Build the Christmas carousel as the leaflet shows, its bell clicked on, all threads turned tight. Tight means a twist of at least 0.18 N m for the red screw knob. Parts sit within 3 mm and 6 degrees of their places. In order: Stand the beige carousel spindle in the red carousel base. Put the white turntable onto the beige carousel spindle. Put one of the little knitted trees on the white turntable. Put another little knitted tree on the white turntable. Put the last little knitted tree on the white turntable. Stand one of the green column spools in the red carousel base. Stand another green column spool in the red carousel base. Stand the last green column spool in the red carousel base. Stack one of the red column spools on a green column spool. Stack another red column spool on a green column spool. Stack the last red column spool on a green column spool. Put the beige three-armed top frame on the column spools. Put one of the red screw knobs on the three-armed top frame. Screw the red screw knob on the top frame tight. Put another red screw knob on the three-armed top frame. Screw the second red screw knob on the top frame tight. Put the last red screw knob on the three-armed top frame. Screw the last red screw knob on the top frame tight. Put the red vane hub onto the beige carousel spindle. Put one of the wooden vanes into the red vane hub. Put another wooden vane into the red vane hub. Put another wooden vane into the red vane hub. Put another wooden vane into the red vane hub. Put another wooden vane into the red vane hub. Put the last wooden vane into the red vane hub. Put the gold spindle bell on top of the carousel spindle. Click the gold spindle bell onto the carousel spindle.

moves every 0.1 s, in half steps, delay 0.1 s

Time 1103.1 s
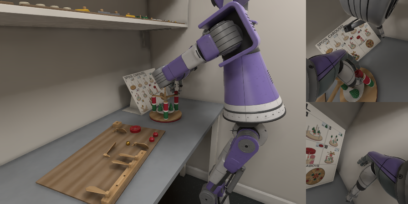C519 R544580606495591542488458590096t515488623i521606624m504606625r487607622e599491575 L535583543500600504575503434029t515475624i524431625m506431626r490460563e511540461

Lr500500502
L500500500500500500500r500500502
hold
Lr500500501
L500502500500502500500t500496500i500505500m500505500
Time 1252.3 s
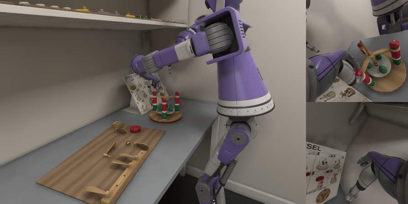C519 R526550597495591542489458590096t515488623i521606624m504606625r487607622e586476584 L497583543502600503403503475021t516472625i523437625m506436625r489457556e497524472

Lt499488497i499506498m500505498
L500502502t500495499i500503499m500502499
Lt500501500i500499500m500499500
Li500499500
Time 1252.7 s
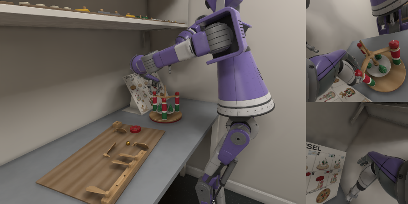C519 R526550597495591542489458590096t515488623i521606624m504606625r487607622e586476584 L497583543502600503403502475022t516472625i524436625m506435625r489457556e497524473

Lt500502500i500498500m500498500
Lt500502500i500498500m500498500
Lt500503500i500497500m500496500
Lm500497500
Li500498500r500501504
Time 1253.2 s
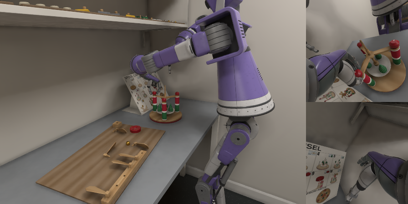C519 R526550597495591542489458590096t515488623i521606624m504606625r487607622e586476584 L497583543501600503403502475030t516476625i524432625m506431625r489457556e497524473

Lr500501505
Lt499500500i500499500r501501505
L500500500498470498500t499499500r501501505e480502463
L500502500498428498500r500501505
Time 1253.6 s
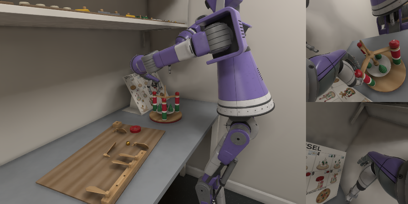C519 R526550597495591542489458590096t515488623i521606624m504606625r487607622e586476584 L497583543501600502406502466031t515476625i524431625m506430625r490459562e496524470

L498502496500406498500r500501504
L500498496500400498500e466500402
L502498498500408496500
L502500500502418496500
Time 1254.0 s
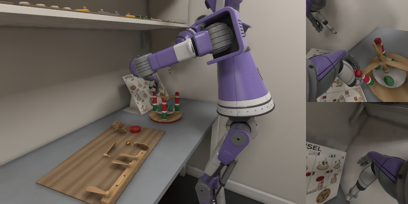C519 R526550597494591542489458590096t515488623i521606624m504606625r487607622e586475584 L497583543501600501450501413030t515476625i524431625m506430625r490460566e488524450

L502502500500422496500
L502498500500422498500e494500474
L502498500500424498500
L502502500500422498500
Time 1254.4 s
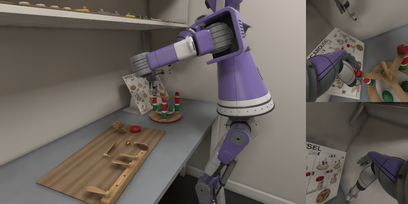C519 R526550597495591542489458590096t515488623i521606624m504606625r487607622e586476584 L498584543502600501506501400030t515476625i524431625m506430625r490460566e487524445

L498500502500410498500
L498500502500402498500
L498500502498396498500
L500500502498396498500e537532572
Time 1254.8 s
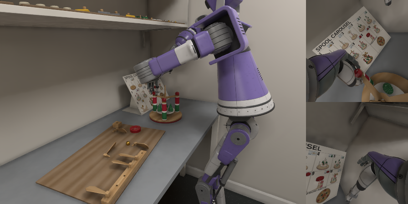C519 R526550597495591542489458590096t515488623i521606624m504606625r487607622e586476584 L497584543503600503570500429030t515476625i524431625m506430625r490460566e492533451

L500500500498396498500
L500500500496408500500
L502502498496448500500
L502502498
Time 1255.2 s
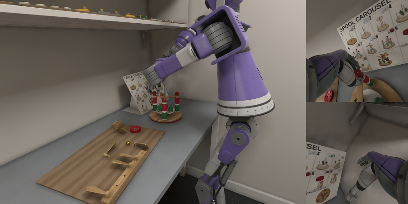C519 R526550597495591542489458590096t515488623i521606624m504606625r487607622e586476584 L497583543502600503598499482030t515476625i524431625m506430625r490460566e500538464

hold
hold
L502500500498504500500t500495500i500504500m500504500
L500500500500508500500i500505500m500505500
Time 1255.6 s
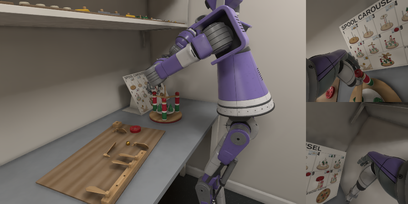C519 R526550597495591542489458590096t515488623i521606624m504606625r487607622e586476584 L497583543502600502598499482029t515475625i524432625m506431625r490460566e500538464

L500500500500512500500t500498500i500502500m500502500
L500500500500522500500t501492498i499502499m500502499e485490485
L500502500500552502500t501485495i499506498m500505497r500500497
L500500500502584502500t502482494i499508498m500507497
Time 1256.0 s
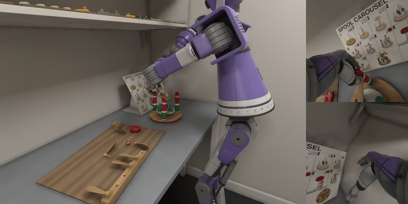C519 R526550597495591542489458590096t515488623i521606624m504606625r487607622e586476584 L497584543501600502592500460022t516471624i523434625m506434625r490460565e496536460

L498500498502596502500t501483494m500507497r500500497e461468428
L498500500502600502500t501481494i499509498m500508497r500500497
L500500500502598500500t500481494i499509497
L500500500502598500500t500480494i499510497m500510497r500500497
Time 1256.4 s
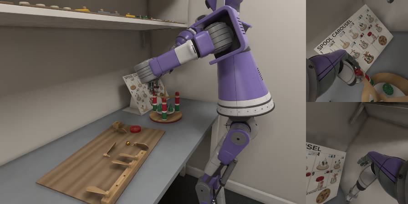C519 R526550597495591542489458590096t515488623i521606624m504606625r487607622e586476584 L497584543501600501542501409020t516469624i524434625m506434624r490459561e489529446

L500500500502588500500t500481494m500509497r500499497e477448489
L500500500502580500500
L500500500502574502500t501484495i498508498r500499497
L500500502502572502500t501485495m499508497r500499498
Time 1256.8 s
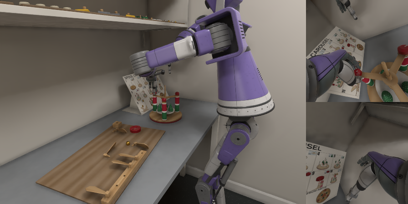C519 R526550597495591542489458590096t515488623i521606624m504606625r487607622e586476584 L497584543501600501481502402020t515469624i524435625m506434625r490458558e486521446

L500500502502572500500t501486496i499507498
L500500502502580500500t500486496m500507498r500499499
L502500502502590502500
L502500502502596502500t499486496m500506498
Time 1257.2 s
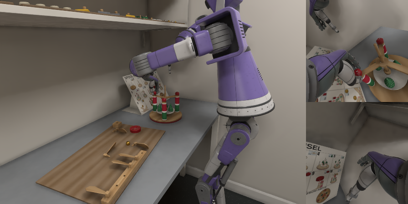C519 R526550597495591542489458590096t515488623i521606624m504606625r487607622e586476584 L497584543501600502428503430021t516470624i524435625m506434625r490457556e490524457

L502500500500600502500
L504498500500574502500t499487496i499506498
L504498500500536500500i499506499
Li499505499
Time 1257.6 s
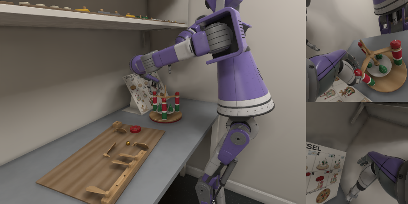C519 R526550597495591542489458590096t515488623i521606624m504606625r487607622e586476584 L497584543502600503403503475021t515470624i524435625m506435625r490457556e497523473

hold
Lt500488497
L502500500498494502500t500494499i500502500m500503499
L502500500498484500500t501500500i501500500m501500500e487496479
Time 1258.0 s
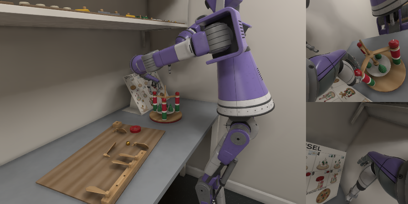C519 R526550597495591542489458590096t515488623i521606624m504606625r487607622e586476584 L497584543502600503404502474021t514471624i524435625m506434625r490457556e497523473

L500500498500458500500t500501500i500499500m500499500
R500500500 L500500498498426498500t501501500i500498500m500498500
L500500498498408498500t501501500i499497500m499498500
L500500498500404498500t500502500i500497500m500498500e468492414
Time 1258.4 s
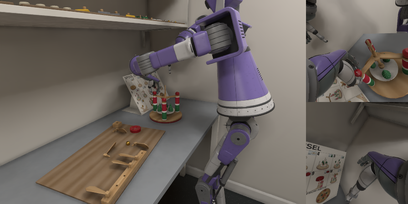C519 R526550597495591542489458590096t515488623i521606624m504606625r487607622e586476584 L497584543501600501427501432026t515473624i524433625m506432625r490457556e490524458

L500500498502410498500
L500498500502420498500r500500501
L502500500500428496500t500501500r500501502
L502500500500430496500r500501504e495500480
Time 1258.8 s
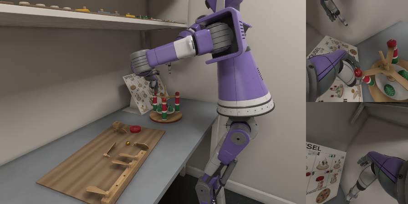C519 R526550597495591542489458590096t515488623i521606624m504606625r487607622e586476584 L497584543501600502480502402029t515475624i524431625m506431625r490457557e486519447

L500500500500426498500r500501505
L500500500500424498500r500501505
L500498502500416498500r500501504
L500498502498406498500r500501503
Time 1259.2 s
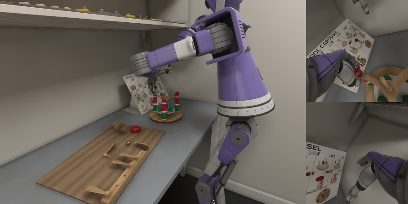C519 R526550597495591542489458590096t515488623i521606624m504606625r487607622e586476584 L498584543502600502538501407029t515475624i524431625m506431625r490459563e488525446

L498498502498400498500t500501500e527536552
L498500502498398500500i499500500r500500502
L498500502498400500500
L502502500496408498500e543522573
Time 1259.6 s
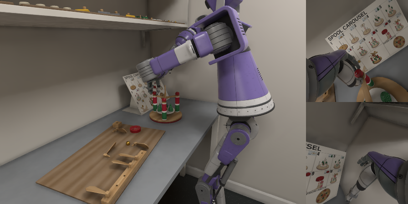C519 R526550597495591542489458590096t515488623i521606624m504606625r487607622e586476584 L497583543502600504591500458030t514476624i524431625m506431625r490459565e495533459

L502502498496442498500
L502500498498478500500
hold
hold
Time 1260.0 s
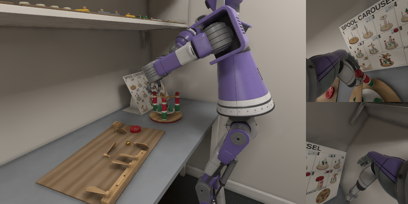C519 R526550597495591542489458590096t515488623i521606624m504606625r487607622e586476584 L497583543502600503599499483030t514476624i523431625m506431625r490459565e498534465

L500502500498504500500t501497500i500502500m500503500
L500500502498508500500t501495500i500505500m500505500
L500500500500514500500
L500500498500522500500t501492498i500503499m500503498
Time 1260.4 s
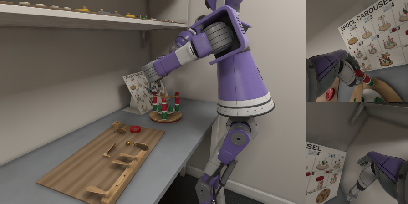C519 R526550597495591542489458590096t515488623i521606624m504606625r487607622e586476584 L497583543502600502597499477024t515473625i523434625m506435625r490459565e497534464

L500500500500552502500t501483495i499506498m500506497r500500498
L500500500502582502500t501478493i499510497m500509496r500500497e462476438
L498500498502594502500
L498500498502600502500t501479493i499511497m500510497r500500497
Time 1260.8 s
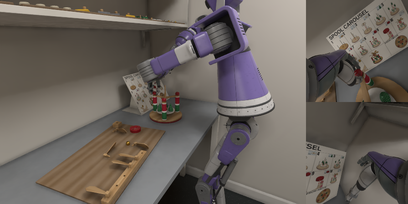C519 R526550597495591542489458590096t515488623i521606624m504606625r487607622e586476584 L497583543501600502572500431020t516470624i524434625m506436624r490459563e491530453

L500500500502598502500m500509497r500500497e473460450
L500500500502596500500t500482494
L500500500502588500500t500483495i498510497m500508497r500499497e481448489
L500500500502574500500t501485495i498509497
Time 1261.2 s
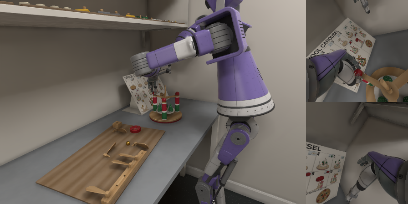C519 R526550597495591542489458590096t515488623i521606624m504606625r487607622e586476584 L497583543501600502509501400020t515470624i524434625m506435625r490459559e486520446

L500500500502568500500t501486496i498508498m500507498r500499497
L500500500502568500500t501487496i499508498
L500500500502570502500r500499498
L500500500502574502500t501488497i499508498
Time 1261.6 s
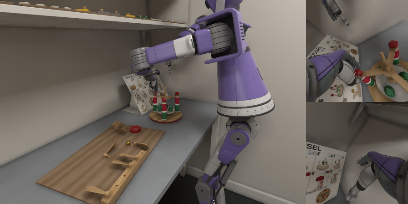C519 R526550597495591542489458590096t515488623i521606624m504606625r487607622e586476584 L497583543501600502459502409021t515470624i524434625m506435625r490458556e486519450

L500500500502586502500t501489497i499507498m500507497
L500500500502596502500
L502500500502598502500t501489497m500506498
L502500498500582502500
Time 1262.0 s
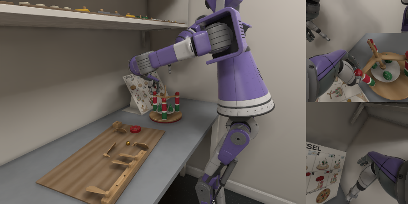C519 R526550597495591542489458590096t515488623i521606624m504606625r487607622e586476584 L497583543502600503410503456021t515471624i524434625m506435625r490457556e493523466

L502500498500546502500
Lt501488497
hold
hold
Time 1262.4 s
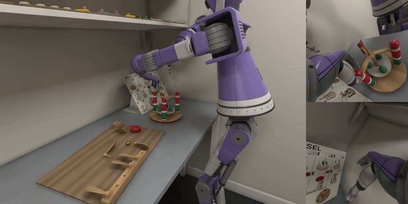C519 R526550597495591542489458590096t515488623i521606624m504606625r487607622e586476584 L497583543503600503403503475021t514471624i524435625m506435625r490457556e497522473

L500500500500500500500
hold
hold
hold
L500500500500500500500
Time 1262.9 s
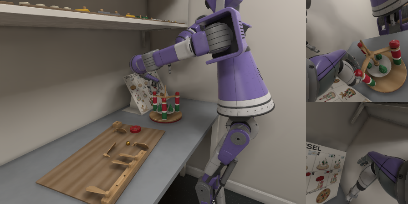C519 R526550597495591542489458590096t515488623i521606624m504606625r487607622e586476584 L497583543503600503403504475021t514471624i524435625m506435625r490457556e497522474

hold
hold
Lt503487497i499505499
Lt502490497i499504499m500504498
L502500498498490504500t501496499i500502499m500502499
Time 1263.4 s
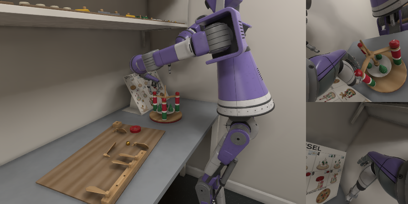C519 R526550597495591542489458590096t515488623i521606624m504606625r487607622e586476584 L497583544504600503403504476021t515471624i524435625m506435625r490457556e498522474

L502500498498478504500t499500500i500499500m500499500
L500500498498448502500t500501500
L498500498498418500500t501501500i500497500m500498500
L498500498500404498500t501502500i500497500m500497500e460500402
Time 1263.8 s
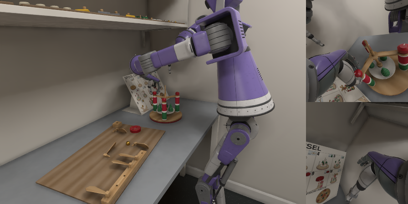C519 R526550597495591542489458590096t515488623i521606624m504606625r487607622e586476584 L497583543501600502419502442025t514474624i524434625m506434625r490457556e492524461

L500500498500406498500
L500500500500414498500i500499500
L500500500502420498500i500501500
L502498500502428498500i500500501m500499500r500501504
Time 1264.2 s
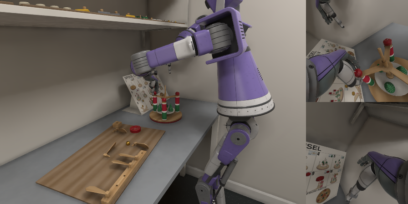C519 R526550597495591542489458590096t515488623i521606624m504606625r487607622e586476584 L497584543501600501472501404029t514475624i524432625m506431625r490457556e486520448

L504498500500430498500r500501505
L502500500500428498500i500499500r500501505e503520490
L500500500500424498500r500501505
L500498502500412498500r500501504
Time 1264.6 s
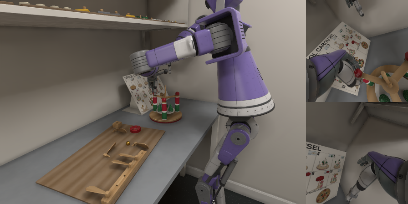C519 R526550597495591542489458590096t515488623i521606624m504606625r487607622e586476584 L497584543502600501525501403030t514475624i524431625m506431625r490459562e487523446

L500498502500402498500r500501503
L498500502500402498500r500501502e528534554
L500500502498400498500
L500500502496402498500r500500501
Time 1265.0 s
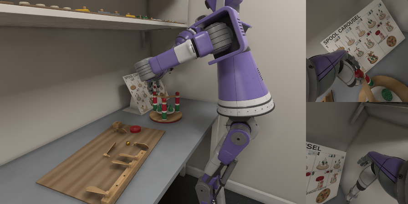C519 R526550597495591542489458590096t515488623i521606624m504606625r487607622e586476584 L497583543503600503584500446030t514475624i524431625m506431625r490460565e493531456

L502502500496416500500
L502502498498454500500
hold
hold
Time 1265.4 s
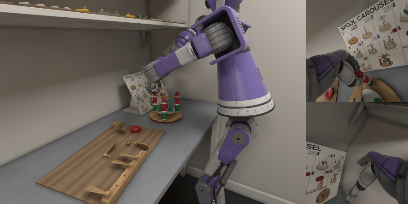C519 R526550597495591542489458590096t515488623i521606624m504606625r487607622e586476584 L497583543502600503598499482030t514475624i524431625m506431625r490460566e498535465

hold
L502500502498504500500t501496500i500504500m500505500
L502500502498508500500t501495500e494490496
L500500500500514500500i500504500
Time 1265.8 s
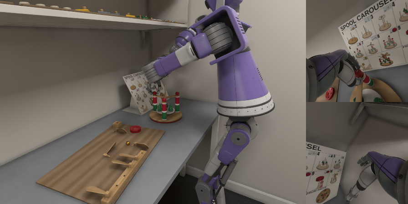C519 R526550597495591542489458590096t515488623i521606624m504606625r487607622e586476584 L498583544502600502598499479024t515473624i524434625m506434626r490460566e498534465

L498500498500522502500t501492498i499503499m500503498
L500500500500552502500t501482495i499507498m500507497r500500497
L500500500502582502500t501477492i499510497m500509496e462478436
L498500498502596502500t500480493i499509497r500500497
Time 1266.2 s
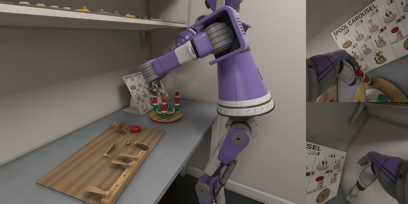C519 R526550597495591542489458590096t515488623i521606624m504606625r487607622e586476584 L498584543501600502583500445021t516471624i524435625m506435625r490460564e493531457

L498500498502600502500m500510497r500500497
L498500500502600500500t500482495m499509497e473458448
L500500500502596500500r500500497
L500500500502586500500t500483495i499508498r500499497e481446491
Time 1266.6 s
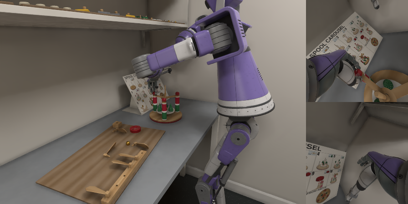C519 R526550597495591542489458590096t515488623i521606624m504606625r487607622e586476584 L498584543501600501523501403020t515470624i524435625m506435625r490460560e487523446

L498500500502574500500t500484495m500508497
L498500500502570500500t500486495i499507498r500499498
L498500502502568502500t500487496r500499498
L498500502502568502500t500488497i499506499m501507498
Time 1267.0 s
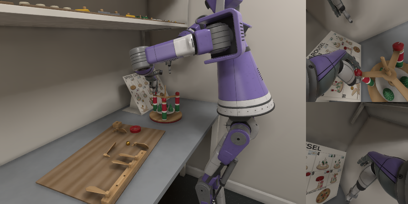C519 R526550597495591542489458590096t515488623i521606624m504606625r487607622e586476584 L497584543501600502470502405021t515470624i524435625m505435625r490458557e486518449

L498498502502576500500t500486496r500499499e524548535
L500500502502586500500r500499499
L500500500502596502500t499487496
L500500502500600502500t499489497
